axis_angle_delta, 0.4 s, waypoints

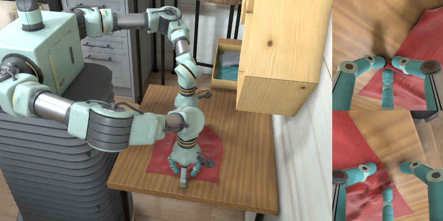R 535 -134 15, 0 0 -100, -85 -53 0, 46, tips 0 -29 147, 27 16 147, -29 17 146. L 495 129 14, 1 0 -100, 89 -46 1, 13, tips 0 17 144, 12 -7 144, -11 -6 143. Base. Camera 621 -846 846, -16 77 -62, 98 21 0

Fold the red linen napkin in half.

right position: -0.1 0.1 -0.3; rotation: -0.45 0.82 0.36 0.1; gripper: 2.5; thumb: 0.0 1.0 -0.3; index: -1.3 -0.8 -0.5; middle: 1.2 -0.8 -0.4
left position: 0.0 -0.1 -0.1; rotation: -0.64 -0.77 -0.06 0.1; gripper: 0.6; thumb: 0.0 -0.3 0.1; index: -0.2 0.2 0.0; middle: 0.3 0.1 0.0
